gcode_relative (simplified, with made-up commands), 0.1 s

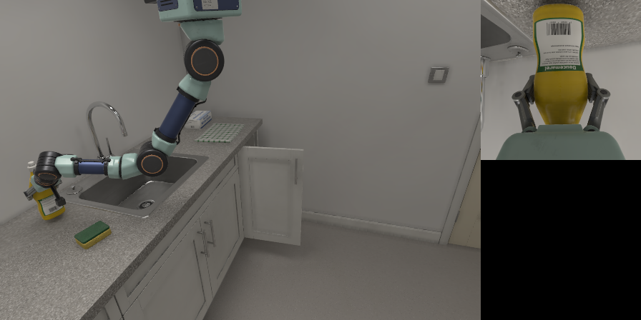R 447 466 1033, 76 16 -63, -20 98 1, 76. Base. Camera -700 521 1531, 66 -61 -44, -70 -71 -7

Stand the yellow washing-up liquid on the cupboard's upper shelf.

G91 G1 X-8.0 Y-13.9 Z10.6 A0.1 B0.0 C2.9 S72.0
